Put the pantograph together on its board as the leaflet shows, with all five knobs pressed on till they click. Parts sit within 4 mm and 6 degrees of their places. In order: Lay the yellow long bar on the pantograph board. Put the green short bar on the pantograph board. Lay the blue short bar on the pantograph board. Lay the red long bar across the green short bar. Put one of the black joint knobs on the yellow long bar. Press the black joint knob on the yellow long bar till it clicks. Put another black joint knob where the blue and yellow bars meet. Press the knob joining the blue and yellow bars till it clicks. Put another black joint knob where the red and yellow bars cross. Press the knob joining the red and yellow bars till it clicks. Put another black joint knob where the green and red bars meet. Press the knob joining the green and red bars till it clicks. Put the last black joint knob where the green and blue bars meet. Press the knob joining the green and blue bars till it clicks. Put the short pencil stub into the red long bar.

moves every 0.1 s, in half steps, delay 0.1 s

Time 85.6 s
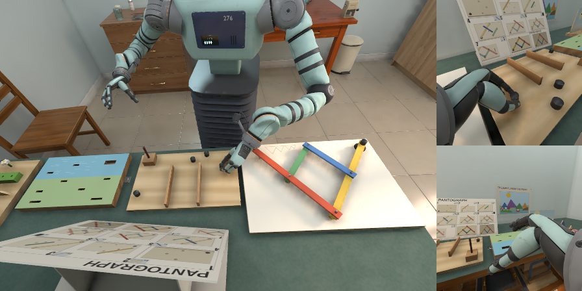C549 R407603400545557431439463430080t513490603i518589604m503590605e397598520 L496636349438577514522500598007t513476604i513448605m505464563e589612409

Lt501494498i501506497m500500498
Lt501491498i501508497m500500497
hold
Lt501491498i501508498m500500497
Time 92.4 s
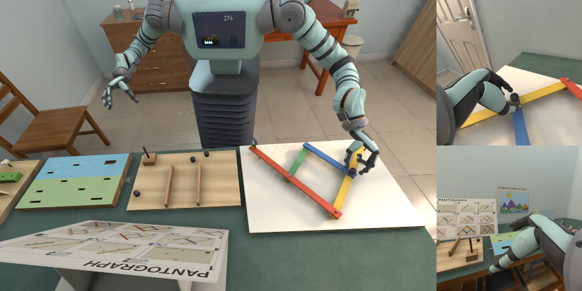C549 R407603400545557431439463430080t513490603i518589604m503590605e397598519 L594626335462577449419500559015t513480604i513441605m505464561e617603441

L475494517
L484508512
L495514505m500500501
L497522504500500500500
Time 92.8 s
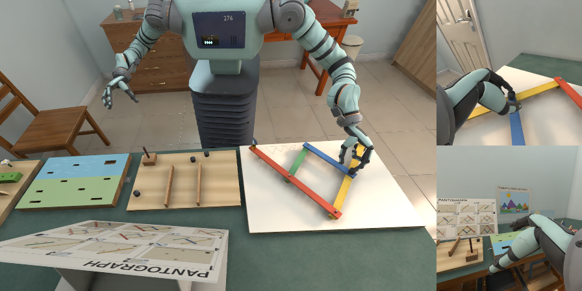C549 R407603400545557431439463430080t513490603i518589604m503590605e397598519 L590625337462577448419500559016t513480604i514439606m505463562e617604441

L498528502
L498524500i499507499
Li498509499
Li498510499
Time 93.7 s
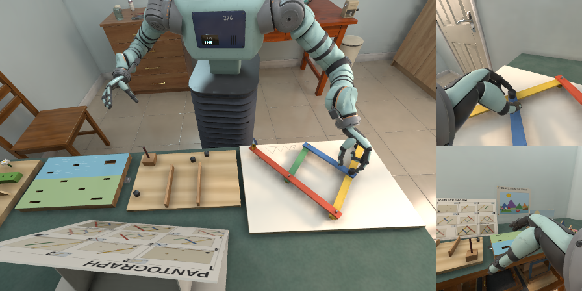C549 R407603401545557431439463430080t513490603i518589604m503590605e397598519 L590626337464576447419503559017t513480604i514436606m505464562e616606443

L496512501i498515498
L495502503
L493494503i499516497
L493488503i500516497
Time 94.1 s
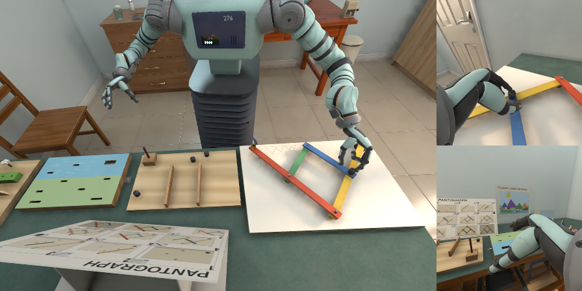C549 R407604400545557431439463430080t513490603i518589604m503590605e397598519 L590625337463577447419502559017t513480604i512437606m505464562e616606442

L493486505i501517496
L493488505
Li501512497
Li499494501
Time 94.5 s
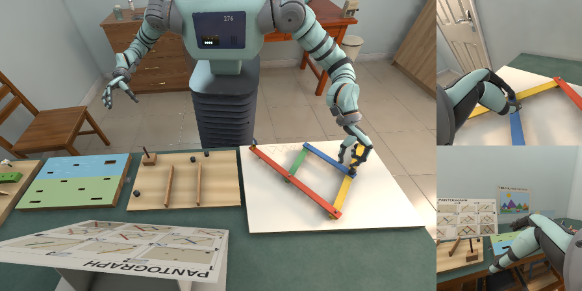C549 R407603400545557431439463430080t513490603i518589604m503590605e397598520 L590624338463577448419500559009t513480604i514452603m505464562e616605442

Li499489502
Li499489502
Lt500502500i500493501
Lt500503500i500495500
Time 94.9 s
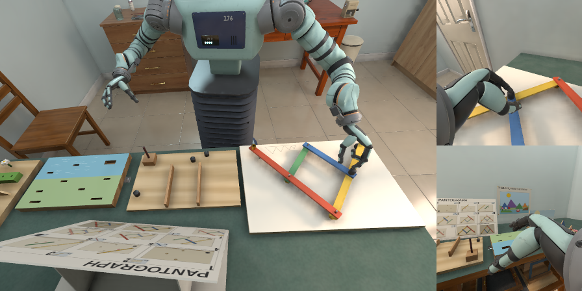C549 R407603400545557431439463430080t513490603i518589604m503590605e397598520 L590624338462577448419500559014t513480604i513443605m505464563e616605442

L500496502i500497500
hold
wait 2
L500502502
L500510502
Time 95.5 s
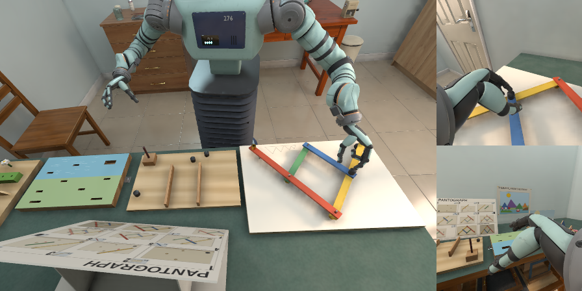C549 R407603400545557431439463430080t513490603i518589604m503590605e397598519 L590624338462577448419500559018t512483604i513439605m505464563e616605441

L500512502
L500516502e500500502
L500522502
L500526500i498500501
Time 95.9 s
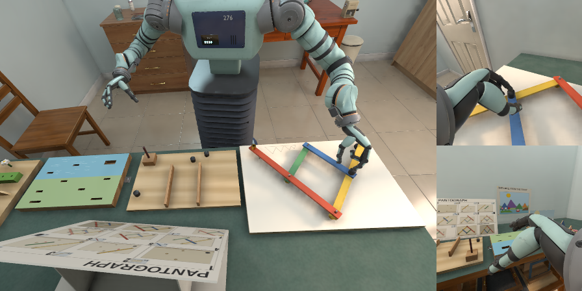C549 R407603401545557431439463430080t513490603i518589604m503590605e397598519 L590625338463576447419502559018t512483604i515439605m505464563e616605442

L500526498i498500501
Li497500501
L499526496
hold
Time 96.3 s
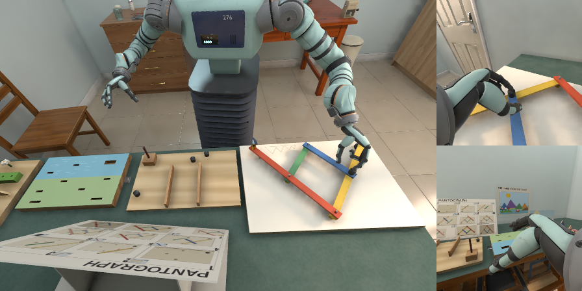C549 R407603401545556431439463430080t513490603i518589604m503590605e397598519 L590625338464576446419503559019t512483604i516438605m505464563e616606443

L499520496i495501500
L499494496
L494466497508502503500i495502500
L465454505504512503500i496502500
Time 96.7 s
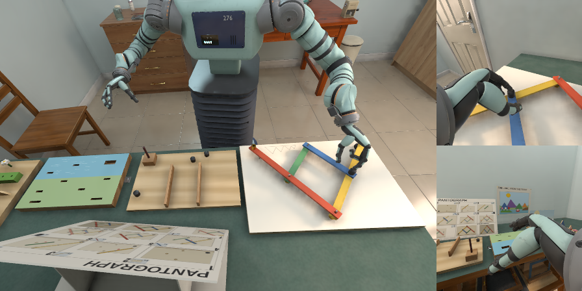C549 R407604400545557431439463430080t513490603i518589604m503590605e397598520 L589624338463577448419501559019t512483604i512438605m505464563e616605442

L431462516502522502500i500501500e506486485
L412478523500528500500i501500499e500494486
L403492524500530500500t500498500i501502499e492504485
L399500524500532502500i501502500e488510482
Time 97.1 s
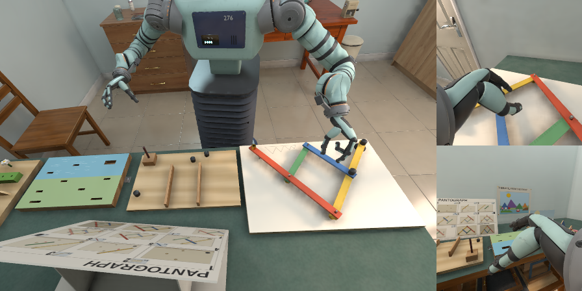C549 R407603400545557431439463430080t513490603i518589604m503590605e397598519 L573618342455577455430501572018t512483604i512439605m505464562e617603439

L400502522500532502500
L402502522500532502500
L400500522500534502500
L399500523500534502500
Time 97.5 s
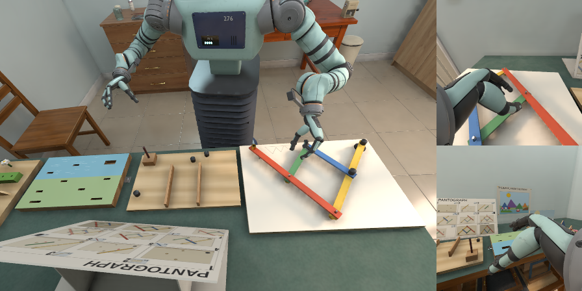C549 R407603400545557431439463430080t513490603i518589604m503590605e397598519 L551619347445577467449501586016t513481604i513441605m505464562e613607434

L397500523500532502500
L400500522500532502500
L400500522502532502500
L400500522502532500500e462508454
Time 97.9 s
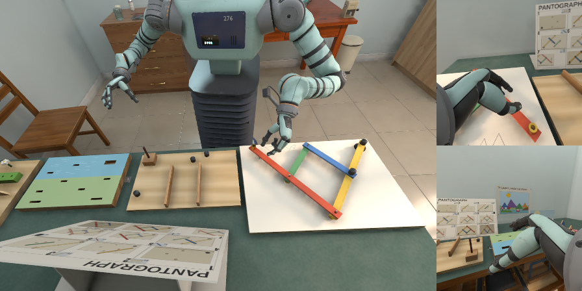C549 R407603400545557431439463430080t513490603i518589604m503590605e397598519 L528619352438577481471500596016t513481604i513441605m505464562e606610427

L397500523500534500500e458506453
L399500523500534502500e454508457
L399502523500532502500e450508458
L402504522500530502500
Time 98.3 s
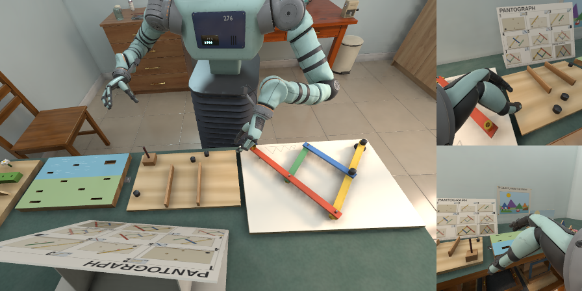C549 R407603400545557431439463430080t513490603i518589604m503590605e397598519 L506620357436577497495500600016t513481604i513441605m505464562e596613417

L404508520500530502500
L416520518500526502500
L433530514500522502500
L460538510500514502500
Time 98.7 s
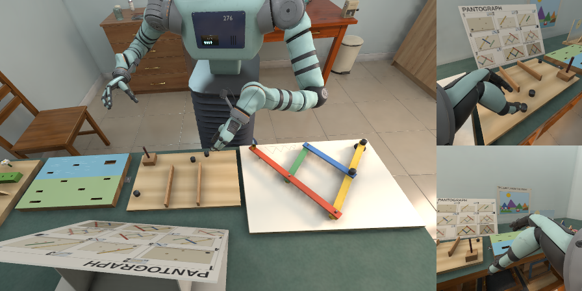C549 R407604400545557431439463430080t513490603i518589604m503590605e397598520 L486624362436576510516500599016t513481604i513441605m505464562e584614409

L485540506
L498526502
hold
hold
